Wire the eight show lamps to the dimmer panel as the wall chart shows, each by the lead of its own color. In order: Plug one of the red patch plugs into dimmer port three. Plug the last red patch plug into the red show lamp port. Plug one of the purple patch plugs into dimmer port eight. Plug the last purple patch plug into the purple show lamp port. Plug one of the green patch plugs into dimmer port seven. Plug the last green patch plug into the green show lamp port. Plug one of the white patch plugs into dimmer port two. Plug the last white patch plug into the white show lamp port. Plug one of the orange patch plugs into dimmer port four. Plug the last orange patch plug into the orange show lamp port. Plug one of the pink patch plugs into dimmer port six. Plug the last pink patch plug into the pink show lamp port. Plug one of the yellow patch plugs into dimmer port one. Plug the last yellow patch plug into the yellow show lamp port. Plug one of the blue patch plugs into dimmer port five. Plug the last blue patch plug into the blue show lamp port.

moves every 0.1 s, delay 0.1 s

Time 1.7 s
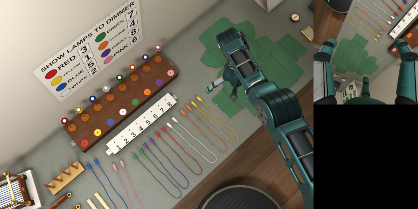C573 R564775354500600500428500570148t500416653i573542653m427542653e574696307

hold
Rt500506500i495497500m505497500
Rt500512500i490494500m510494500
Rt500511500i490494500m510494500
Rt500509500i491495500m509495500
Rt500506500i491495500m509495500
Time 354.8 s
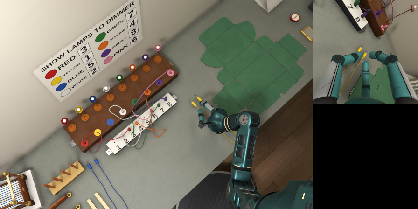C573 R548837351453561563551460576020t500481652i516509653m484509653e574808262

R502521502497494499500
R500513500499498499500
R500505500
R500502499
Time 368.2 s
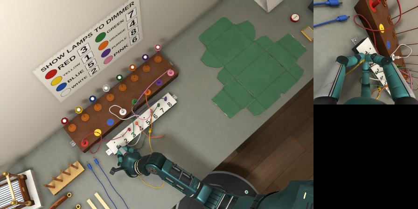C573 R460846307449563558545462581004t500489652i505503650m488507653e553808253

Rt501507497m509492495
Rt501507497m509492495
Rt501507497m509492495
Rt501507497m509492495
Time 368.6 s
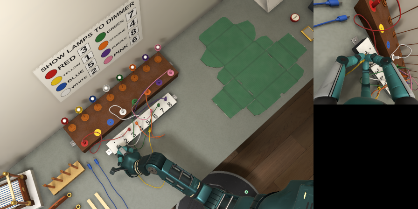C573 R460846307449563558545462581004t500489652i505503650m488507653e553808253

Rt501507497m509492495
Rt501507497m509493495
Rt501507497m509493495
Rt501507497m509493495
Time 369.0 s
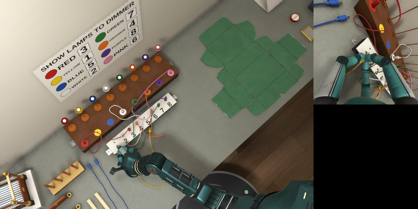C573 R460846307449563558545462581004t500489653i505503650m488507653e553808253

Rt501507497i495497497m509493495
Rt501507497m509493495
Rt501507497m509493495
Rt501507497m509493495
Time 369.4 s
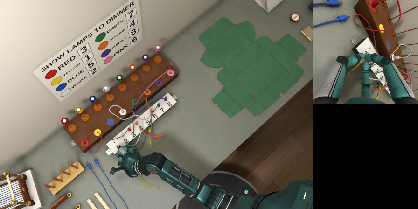C573 R460846307449563558545462581004t500489653i505503650m488507653e553808253

Rt501507497m509493495
Rt501507497m509493495
Rt501507497m509493495
Rt501507497m509493495
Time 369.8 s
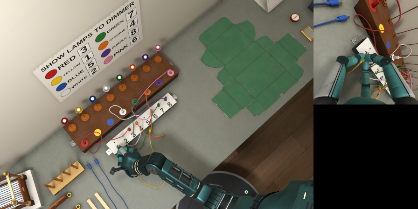C573 R460846307449563558545462581004t500489653i505503650m488507653e553808253

Rt501507497m509493495
Rt501507497m509493495
Rt501507497m509493495
Rt501507497i495497496m509493495
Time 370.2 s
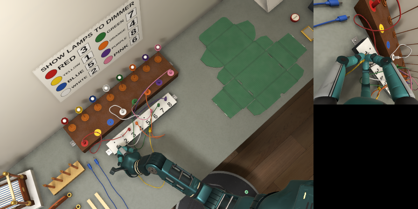C573 R460846307449563558545462581004t500489653i505503650m488507653e553808253

Rt501507497m509493495
Rt501507497m509493495
Rt501507497m509493495
Rt501507497i496497498m509493495
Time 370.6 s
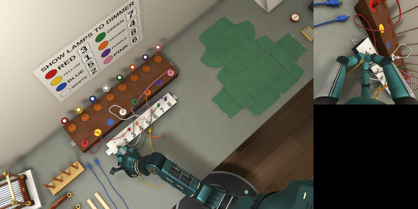C573 R460846307449563558545462581004t500489653i504502649m488507653e553808253

Rt501507497m509493495
Rt501507497m509493495
Rt501507497m509493495
Rt501507497m509493495
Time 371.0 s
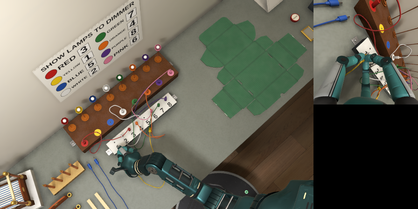C573 R460846307449563558545462581003t500489653i504502649m488507653e553808253

Rt501507497m509493495
Rt501505497i497498498m507495496
R500505499t500502499i499499499m503498499
R501506498t500499500i501500500m499500500
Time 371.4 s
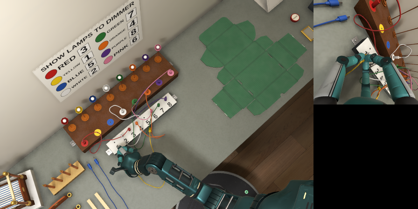C573 R460846307449563558545462581003t500489653i504502649m488507653e553808253

R502507498t500499500i501501500
R502509497t500498500i502501500m499501500
R502510497t500498500i502501501m498501500
R502510498t500496500i502501500m497502500
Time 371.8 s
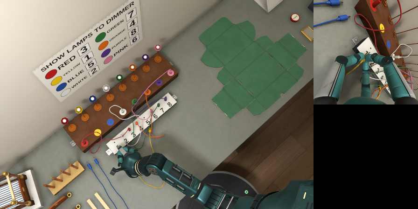C573 R461847306449563559545462581009t500486653i507504650m486508653e554808252

R501509499t500496500i500500499m497502499
Rt500498500i498499498m499501500
Rm501500500
Rt500503500i501501501m503499500
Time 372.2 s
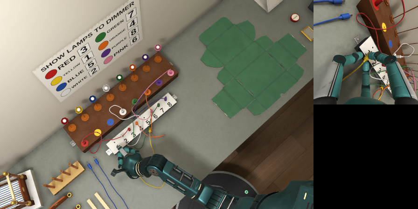C573 R461848305449563559545461581018t500482653i513508651m483510653e555809252

Rt500506499i502501501m505497499
Rt500506500m505497500
Rt500505500m505497500
Rt500505500i499500500m505497500
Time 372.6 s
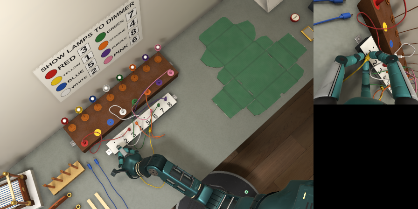C573 R461849305449563558545461581015t500488652i517510652m487507653e555809252

Rt500505500m505497500
Rt500502500m502499499
Rt500503498i493496497m506497496
Rt500506495i488493494m510495493
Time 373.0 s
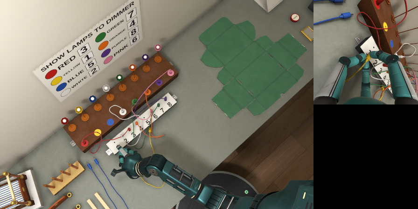C573 R461849305449563558545462581010t500492653i518510653m490506654e555809252

Rt500509494i485491492m513493492
Rm511494494
Rt500507497i487492494
Rm511495494
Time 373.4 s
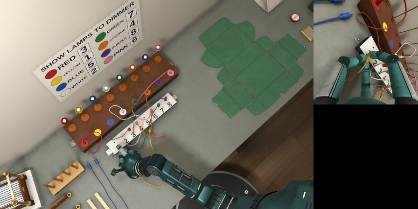C573 R461849306449563558545462581008t500493651i517510652m492505652e554809252

Rm511495494
Rm511495494
Rt500509495i482490491m514494492
R501499499t500518488i471483480m525487481
R501495499t500528479i461477467m535481467
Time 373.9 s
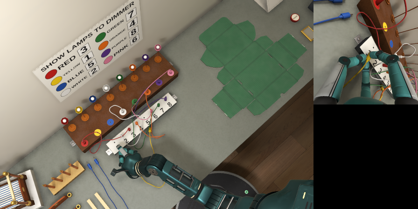C573 R461849306449563558545462581007t500493651i517510652m492505652e554809252

R501491500i461478466m535482467
R500488500t501520486i465480473m529485475
R500485500t501516490i470483478m525488481
R499482500499501500500t501516490m525488481
